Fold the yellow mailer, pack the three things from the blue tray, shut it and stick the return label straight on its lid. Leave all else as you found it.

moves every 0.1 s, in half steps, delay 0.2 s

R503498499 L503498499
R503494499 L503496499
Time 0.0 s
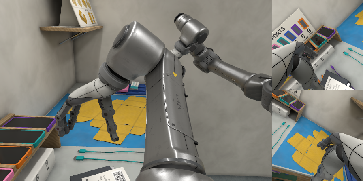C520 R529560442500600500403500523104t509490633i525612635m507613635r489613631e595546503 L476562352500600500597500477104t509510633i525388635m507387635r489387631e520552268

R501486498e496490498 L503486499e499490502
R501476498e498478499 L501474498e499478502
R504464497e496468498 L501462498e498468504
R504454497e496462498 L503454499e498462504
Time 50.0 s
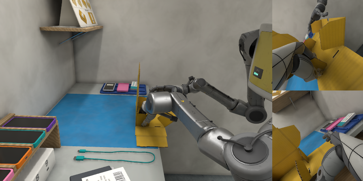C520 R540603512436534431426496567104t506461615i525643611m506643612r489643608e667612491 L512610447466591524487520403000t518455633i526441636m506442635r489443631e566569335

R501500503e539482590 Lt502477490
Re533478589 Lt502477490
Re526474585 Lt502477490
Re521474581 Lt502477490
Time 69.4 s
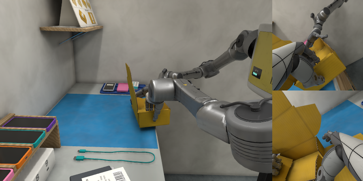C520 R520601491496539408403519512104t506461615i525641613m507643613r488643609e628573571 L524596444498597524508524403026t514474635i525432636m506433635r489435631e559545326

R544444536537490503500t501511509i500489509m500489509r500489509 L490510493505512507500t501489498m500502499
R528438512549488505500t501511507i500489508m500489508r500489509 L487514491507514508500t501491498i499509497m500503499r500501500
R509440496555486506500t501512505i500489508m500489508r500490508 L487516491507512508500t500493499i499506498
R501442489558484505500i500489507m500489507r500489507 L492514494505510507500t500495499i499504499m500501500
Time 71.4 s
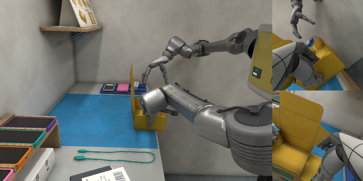C520 R530577501502596471400502500104t509490633i525612635m506613635r488613631e613541582 L519603442494595532491531405021t515471635i525433636m506434636r489436631e559547327

R481504463520496501500t501507501i500495501m500494500r500493500
R472510449529494504500t501509500i500492500m500491500r500490500
R472514449532494503500t502510500i500491500m500490500r500490500
R478520464528494503500t502510500i500491500m500489501r500490500
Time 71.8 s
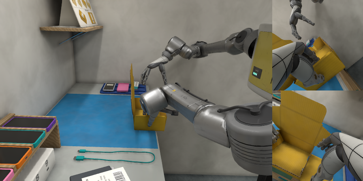C520 R528578498502597477400502499101t509493634i525610636m506610635r488610631e607544579 L520603442493595532491531405021t515471635i525433636m506434636r489436631e559547327

R483526480521496504500t501505500i500495500m500495500r500495500
R488534492514498503500t501504500i500496500m500495500r500496500
R490540497i500496500
R494540499t500505500i500498500
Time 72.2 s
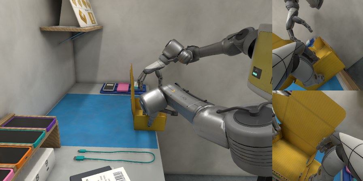C520 R522583491500600497400500496077t511505634i525599636m506597636r489597631e592550570 L519603442494595532491531405021t515470635i525433636m506434636r489436631e559547327

R496534498t500501500
R501526498i500499500
R501518498
R501510498
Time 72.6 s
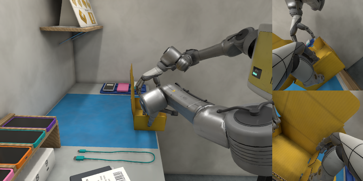C520 R520591491500600500400500495071t512508634i525596636m506595635r489596631e592555568 L519603442494595532491531405021t515470635i525433636m506434636r489436631e559547327

R503504499
hold
Rm500501501
Rt500499500
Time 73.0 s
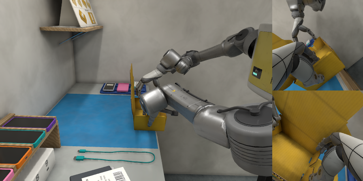C520 R520594491499600500400499495071t512508634i525595636m506594635r489596631e593557567 L519603442493595532491531405021t515470635i525433636m506434636r489436631e559547327

R503504499t501504500i500497500m500497501r500497500 Lt500499500i500501500
R503508499t501505500i500496500m500495500r500495500 Lt500499500i500500501
R503512499i500496500r500495500 Lt500501500i500499500m500499500r500499500
R503514499t501505500i500496500m500495500r500495500
R503514499t501505501i500496500m500495501r500496500 L502504501488492494500t500502500i500499499m500498500r500498500
R504514500t500507500m500499500 L502510505465478484500i500499500r500498500
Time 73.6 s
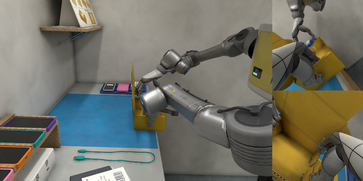C520 R520594491499600500400499495065t512510634i525591636m506591635r489591631e593557567 L520603442493595532491531405022t515471635i525432637m506433636r489436632e559547327

R504514500t501518498i500491499m500495500 L502514510454476485500t500502500i500497500m500497500r500497500
Rt502528495i499486498m500492499 L502514510461486493500t500501500i500498500
Rt501522496m500491499 L501512507470496498500t500499500
Rt498488502i500506501m500498502r500499500 L500512504471500499500t500499500
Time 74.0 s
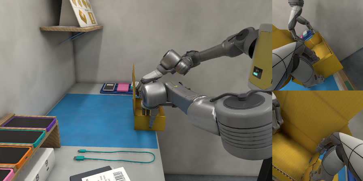C520 R520594491499600501400499495054t513517634i525585635m506589634r489587631e593558567 L520605442499599511504511401026t515473635i525430636m506431636r489432632e554542333

Rt496478503i501511501m500503502 L501510503473500500500m500501500
Ri501509501m500505503 L502506501482500500500r500502499
Rt498488501m500506502
Rt498488501m500507502 L502502496
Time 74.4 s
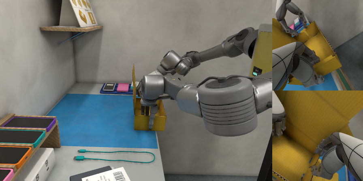C520 R519595491498600500400498495041t515526633i524583635m506582634r489587631e593558567 L520608443500599490506490401027t515472635i525429636m507429636r489430632e548537342

R502498496500500500500t498487501m500507503r500501500 L501498498r500502500
Rt499497500m501507503
Rt500501500m501506502 L501500498r500502500
Rt500503500 Lr500502500
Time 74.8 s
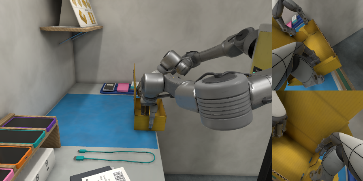C520 R520595491498600501400498495056t512513634i525586635m506585635r489587631e593558567 L520608443501599486506486401027t515472635i525429636m507429636r489431631e548537344

Lm500501500
Rm500505501
R502508501500500496500 L502502496497500501500m500501499
R504516502499500493500 L502504496494500499500
R504516500 L502504496494500499500
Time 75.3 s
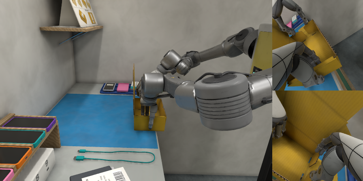C520 R519594491497600501400497495056t513515634i525586635m507587636r489587631e593558567 L520608443501599486506486401027t515473635i525429636m506430636r489432631e548537344

R504514500 L502504496
hold
Rm499506503
Lt501497499i500503499
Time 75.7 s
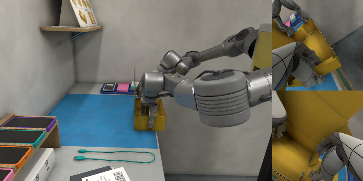C520 R520595491498600500400498495055t513515634i525586635m507586634r489587631e593558567 L520608443500599483505483402027t515473635i525429636m506430635r489432631e547536345

L500502496t501493499i500507499r500501500
Rm500507503 L501500494t500498500m500499500r501500500
Lt501492498i499504499m500502499r500501500
L501500494t502481495i498509497m500506498r500503499
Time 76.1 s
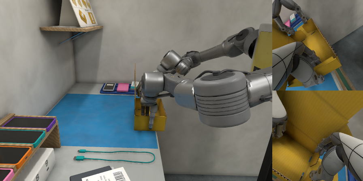C520 R520595491498600500400498495055t513515634i525586635m506586635r489587631e593558567 L520608443500599483505483402025t515471634i525431636m506430635r489432631e547536345

L502498492t503471490i498516494m500509497r500505499
Rm500508504 Lt503471490i498517494m500509497
L500498496t502473490i498517494m499510497r500505499
Lt502475490r500505499
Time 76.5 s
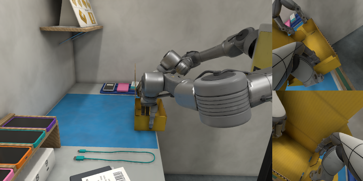C520 R520595491498600501400498495055t513515634i525586635m506586635r489587631e593558567 L520608442500599483505483402019t516467634i525432635m507431635r489432631e547536345

R502514501 Lt501477491i498514495m500507498
Rm500508503 Lt500480492i498513495r500502500
Lt500479492m500505498
Lt500478491m499506498
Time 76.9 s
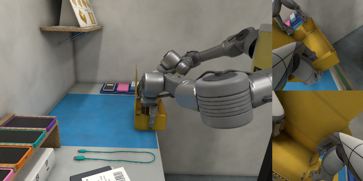C520 R520595491498600501400498495055t513515634i525586635m506586636r489587631e593558567 L520608441501599483506483402005t517459632i525439634m506437633r489437630e547536344

Rm501509502 Lt500477491i498513495r500502499
Lt500477491m500506498r500503499
Ri500501500 Lt500477491
R504504497498508495500t499496500i500504500m501513502r500504500 Lt500477491
R508492493498516495500t499493500i500508500m500518502r500507500 Lt499477490
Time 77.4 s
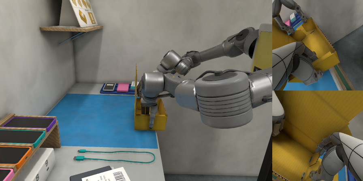C520 R520595491498600501400498495055t513515634i525586635m506586635r489587631e593558567 L520608441501599483506483402005t517460633i525440634m506438634r489437630e547536344

R510482494498514495500t498490500i500510500m500521500r500510500 Lt499477491m499506497
R512476495t498490500i500510500m500519498r500510500 Lt499478491
R513476496500502500500t498489500i500510500m500505498r500511500 Lt499478491
R515480497501500503500t498489499i500509500r500510500 Lt498478491m500507497
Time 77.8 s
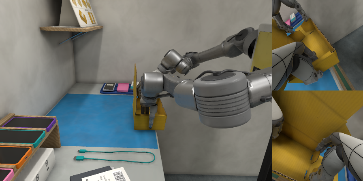C520 R521593491500600500400500503074t512508634i525594635m507604637r489594632e591559566 L520608442501599483506483402005t517460633i525439634m506438634r489438630e547536344

R514490498502500505500t498490499i500511500m499500500r500509500 Lt498478491
R514498498501500507500t499490498i500511498m500505499r500510498 Lt498478491
R514504498500500509500t499492497i500508497m500507498r500509498 Lt498478491r500503499
R516506499500500509500t499495498r500506498 Lt498478491
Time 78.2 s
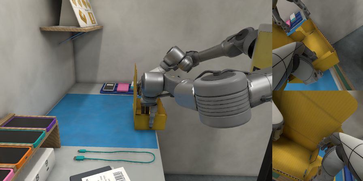C520 R523590490498600500400498504098t509494633i525608635m507610635r489608632e592558566 L520608442501599483506483402004t517460633i525439634m506438634r489438630e547535344

R514510498500500509500 Lt497478491
R511516497502500510500 Lt497478491
R506520497502500510500 Lt497478491
R504524497501500507500 Lt497478491
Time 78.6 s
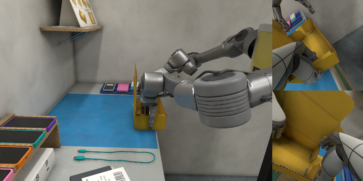C520 R526591491491600500400492504104t508486631i525616633m507617633r488617629e596561567 L520608442501599483506483402004t517460633i525439634m506438634r489438630e547535344

R499522497499500506500 Lt496478491i497513495
R496518498500500504500 Lt496478491
R496514498501500503500 Lt496478491m500507496
R499512497 Lt496479491
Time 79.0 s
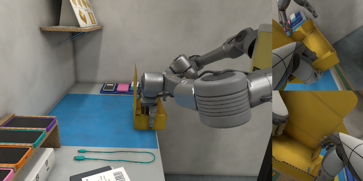C520 R526596490486599500401486504104t508486631i525616633m507617633r488617629e599565567 L520608442501599483506483402005t517460633i525439634m506438634r489438630e547535344

R501508498 Lt495479491
Lt495477491i498514495m500508497r500503499
Rm500499501 Lt495478491
Lt495478491
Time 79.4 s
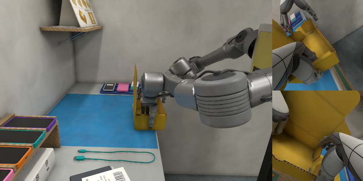C520 R525598490483599501401483504104t508486631i525616633m506617632r488617629e600567566 L520608442501599483505483402005t517460633i524439635m507439634r489438630e547535344

Lt495477491i498514494m499508496
Rt500501501i500501500r500499501 Lt496482493i498511495m499507497
R498506499t501505502i500497502m500496503r500495502 Lt498493498i499504499m500503499r500501500
R496510498t501508503i500493503m500493503r500492502e493494501 Lt500500499i500499500m501500500r500499500
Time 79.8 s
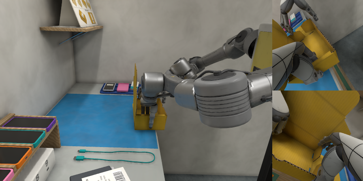C520 R525598490483599501402483504104t508486631i525616632m506617632r488617629e601567566 L520608442501599483505483402005t517460633i525440635m507439634r489439630e547536344

R494512499t501505502i500490503m500490503r500495501 Lt500501500m500499500
R494512499i500497501m500490502r500496500 L500500500i500499500r500499500
R494514499t500499500i500498500r500496500 Lt500501500m500499500r500499500
Rt500503501i500499500m500503500r500497500
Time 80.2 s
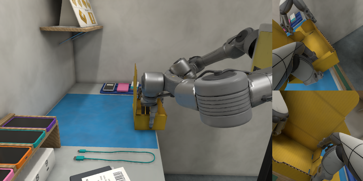C520 R524598490481598501402481504103t509491633i525608636m506613634r489610631e600566566 L520608442501599483505483402009t517462633i525437635m507437635r489437631e547536344

Rt500508502i500496501m501503500r500499500 Lm500500499
Rt500511503i500494501m501500502
Rt500509502r500498500 Lt500499500
Rt500506501 Li500500499
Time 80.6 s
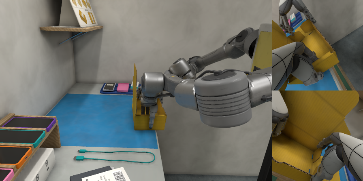C520 R523598490482598501402482504101t509493634i525606636m506615632r489607631e600566566 L520608442501599483505483402010t516463633i525437635m507437634r489437631e547536345

Rt500505501r500498500
Rt499503501 Lt500501499i500498499m500498500r500498500
Lt499505500i500493500m500494501r500494500
Lt499507500m500494501r500493500
Lt499505501i500495501
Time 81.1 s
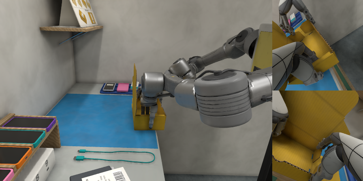C520 R523598490481598501402481504095t510496635i525602636m507615633r489605631e600566566 L520608442501599483505483402011t516463633i525436634m507436634r489436631e547536345

L501494498503500499500m500498501
L503470495515496501500
L502444492530492502500
L502432488539496502500
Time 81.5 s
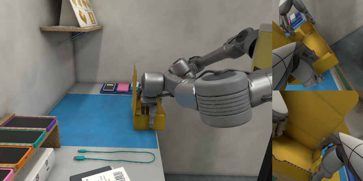C520 R523598490481598501402481504095t510497635i525602636m507615634r489605631e600566566 L520607442501599484505484401024t515469634i525429635m507430635r489429631e547536344

L501434485541504503500
R500512500 L506454476537504503500
Rt499503501 L509474466531502500500r500500501
Rt499503501 L508496475519500498500
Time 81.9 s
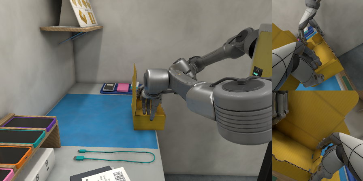C520 R523598490481598501402481504095t510497635i525602636m507615634r489605631e600566566 L520594441499600509507510401024t515470634i525429635m507430636r489429631e553536330

Rt499503501 L505510491507500499500
Rt499503501 L500526500
Rt499504501 L499534502
L502524501
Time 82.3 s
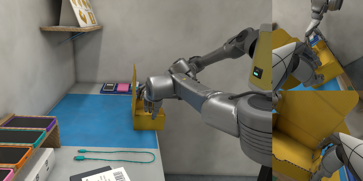C520 R523598490482598501402482504096t510497635i525602636m507616634r489605631e600566566 L522592437498597524506524403024t515470634i525429635m507430636r489429632e559539322

Rt499502501 L502522496m499498502
Rt499502500 Lm499497503
Rt499502501
Rt499503501 Li500501500m500496504
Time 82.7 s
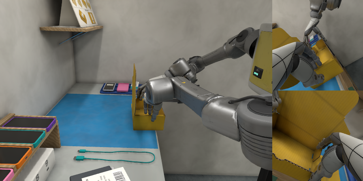C520 R523598490482598501402482504095t510498635i525602636m507616634r489605631e599566566 L521594437497597526506526404023t515470634i525429635m507432633r489429632e560541322

Rt499503501
Rt499503501 Lm500496505
R499514502 Lm500495505
Lm500494506
Rt499502500
Rt499501500 Lm500493506
R500514500t499501500 L500524500
Rt499501500 L500528500m500492506
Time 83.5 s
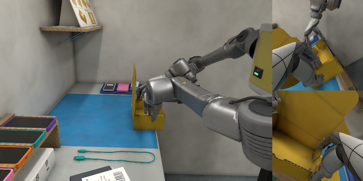C520 R523598490481598501402481504094t510499635i525602636m507616634r489605631e599566566 L521594437497597526506526404023t515470634i525429636m506432634r489429632e560541322

R499514502t499502500 L500532500i500501500
Rt499502500 L500534500m500490507
Rt499502501 Lm501489507
Rt499502501 Lm501488507
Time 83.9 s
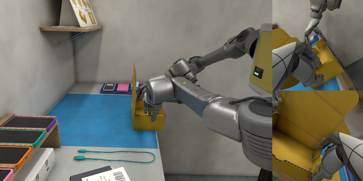C520 R523598490481598501402481504095t510498635i525602636m507617634r489605631e599566566 L521594437497596526506527404022t515470634i525430635m506433634r489429632e560541322

Rt499503501 Lm501487507
Rt499503501 Lm500486508
Rt499503501 Lm500485508
Rt499504501
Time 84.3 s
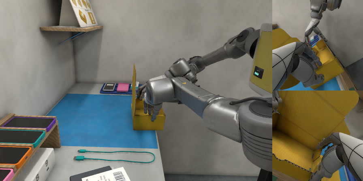C520 R523598490481598501402481504096t510497635i525602636m507617633r489605631e599566566 L521594437496596527506527404022t515470634i525430635m507433633r489429632e560541322

L500532500m500485508
L500520500m500484508
L498506504491500495500e488484510
L488504519482502495500m500484507
L481510533475502496500i500499500m500483506
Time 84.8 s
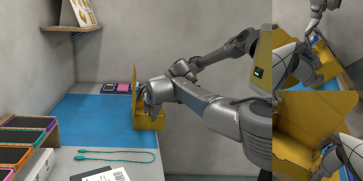C520 R523598490481598501402481504095t510498635i525602636m507617633r489605631e599566566 L521594437497596526506526404022t515470634i525430636m506432634r489429632e560541322

Rt499502500 L487538529469502495500m500488503
Rt499502500 L496566516466500496500m500485504
Rt499501500 L500584504463498497500m501480508
Rt499502500i500499500m500490502 L498594495467498494500m501478511
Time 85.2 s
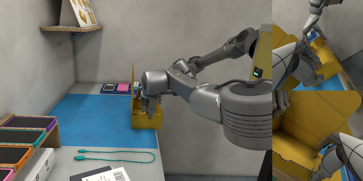C520 R523599490482598501402482504095t510499636i525602636m506620633r489605631e599566566 L519594441498599512505513401021t515470634i525429636m506435632r489429632e553535331

Rt499503500i500498500 L498586486477500492500m501474518
Rt499504500i500498500m500490502 Lm501472528
R499500493501500498500t499504501i500498500m500491503 L497466505505500503500m500501502 B500500500
R505502498t499506501i499498500 Lm500512497
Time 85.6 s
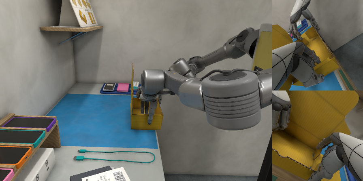C520 R523599491481598501402481504091t510502636i525600637m507618633r489605631e599567566 L519606442500600492505492400027t515470634i525429636m507423636r489429632e549537341

Rt499508501i499497500m500493502 Lm500512496
Rt499500500i500501500m500495501
Rt498497499r500499500 L501502498
R501504498t498499499i500501500
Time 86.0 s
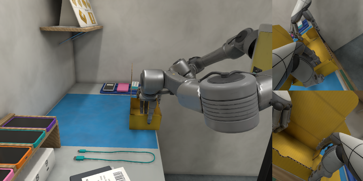C520 R523598490480598501402480504084t511506637i524598636m506615635r489605631e600567566 L518602443499600494505494400025t515470634i525429636m507427636r489429632e549535340

R503506499500500496500t499498499i500501500 L501512494498500499500
R503512499500500491500t499500500 L503532490496500498500
R503514499498500490500t499501500i500499500m500495501 L504536488495500497500
Rt499503500m500494502 L502520492
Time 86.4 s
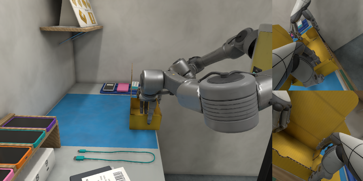C520 R522598490481598501402481504087t511504636i524599637m506614634r489604631e600567566 L518603443499600494505494400024t515470634i525429636m507429635r489429632e549535340

Rt499504500i500498500
Rt499504500i500498500m500493502
R500500500500500500500t499505500i500497500m500492502r500499500
Rt499506500i500497500
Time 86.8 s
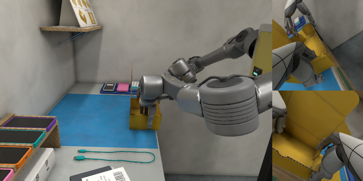C520 R523598490482598501402482504085t511505636i524598636m506615634r489604631e599566566 L518608441500600491505491401024t515470634i525429636m507429635r489429632e549538341

R501500498t499508500i500497500m500493501r500498500
Rt499508499i500495500m500495500r500497500
Rt499509499i500494500m500495500r500496500
Rt499509498i500493499m500494500r500496500
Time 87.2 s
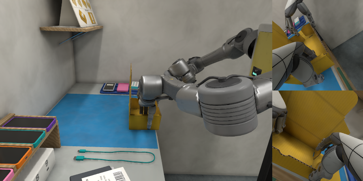C520 R522599490481598501402481504074t512511636i524595636m506607636r489603631e600567566 L518608441500600491505491401024t515470634i525429636m507429635r489429632e549537341

R503500499499500497500t499511498i500492499m500492500r500497500
R505504498500500496500t498488499i501506499r500497500 L504498500
R505504498500500496500t497483499i501511500m500498500r500499500
R505502498 Li500501500r500501500
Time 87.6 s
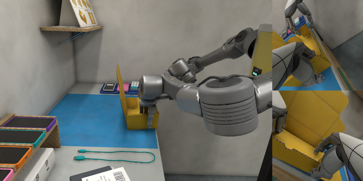C520 R522599490482598500402482504054t514522635i524586636m506599635r489598631e599566566 L518607441500600491505491401024t515470634i525429636m507429635r489429632e549537341

L504498497t500495499i500504499m500502499r500504500
Lt501493498i500505498r500505500
Lt500493499i500504499
Lt500495499r500502499
